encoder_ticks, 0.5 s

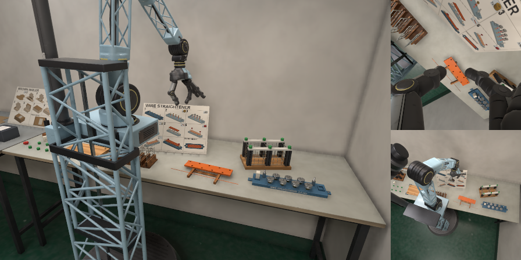R joints 10 1 -2 136 -8 45 27, 435 -104 335, -5 -9 -99, 84 -54 1, 36, tips 0 -31 175, 30 125 157, 0 29 178, -30 125 157. Torso joints 576. Base. Camera -694 -687 653, 85 38 -36, 41 -91 2
2163,2054,2030,3595,1960,2564,2351,36,0,-31,175,30,125,157,0,29,178,-30,125,157,576,0,0,2048

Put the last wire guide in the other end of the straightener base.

2160,2052,2033,3595,1970,2562,2334,36,0,-31,175,30,124,157,0,29,178,-30,124,158,576,0,0,2048
